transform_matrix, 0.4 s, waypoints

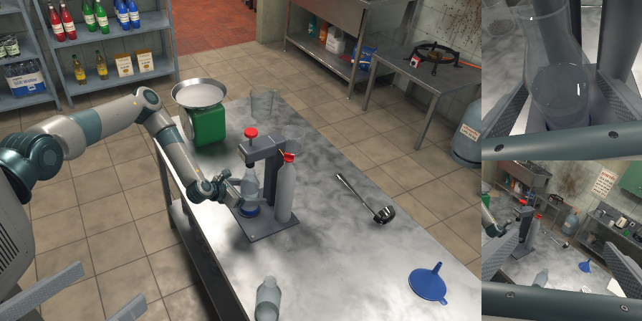R 485 -41 643, 29 93 -21, 94 -24 26, 128. L 490 705 98, 53 68 -51, 79 -62 0, 104. Camera 746 -238 1112, -23 71 -66, 95 31 0
right matrix: -0.191 0.936 0.294 0.485 0.278 -0.236 0.931 -0.041 0.941 0.260 -0.215 0.643; gripper: 0.128
left matrix: 0.321 0.786 0.528 0.490 0.401 -0.618 0.676 0.705 0.858 -0.005 -0.514 0.098; gripper: 0.104

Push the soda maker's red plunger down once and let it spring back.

right matrix: -0.192 0.936 0.295 0.485 0.277 -0.237 0.931 -0.041 0.942 0.260 -0.214 0.643
left matrix: 0.323 0.786 0.527 0.482 0.401 -0.618 0.676 0.695 0.857 -0.007 -0.515 0.106
